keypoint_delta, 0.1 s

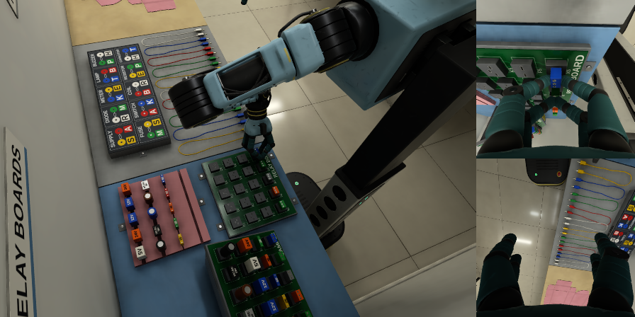R 112 502 894, 0 100 0, -83 0 -55, 112, tips 19 -66 131, 19 66 131, -19 66 131, -19 -66 131. L 150 831 530, 16 87 -46, 93 2 37, 7, tips 18 12 129, 19 -12 130, -19 -5 127, -19 4 127. Base. Camera 1684, 8 85 52, 100 -10 0

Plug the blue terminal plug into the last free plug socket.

R500500500 L500501500493499497506500502t500475485i500537470m500530475r500471475 B500500500
